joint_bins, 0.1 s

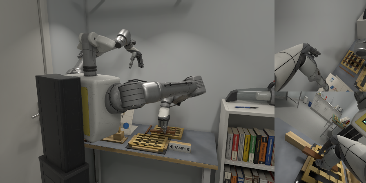R joints 86 37 -100 76 -61 97 31, 526 -128 98, -2 -2 -100, -94 -33 2, 7, tips 16 34 133, 18 66 135, 7 48 68, -11 47 60. L joints 99 65 -53 122 86 -100 78, 571 154 501, 0 0 -100, -100 0 0, 104, tips 9 10 133, 25 -112 135, 6 -113 135, -11 -113 131. Torso joints 695. Base. Camera -499 -770 602, 74 64 -20, 65 -76 -1

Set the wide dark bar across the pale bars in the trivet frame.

124 133 131 137 136 115 152 0 128 128 128 128 128 128 128 128 128 128 128 128 128 128 128 128 128 128 128 255 128 128 128 128 128 128 128 128 128 128 128 128 128 128 128 128
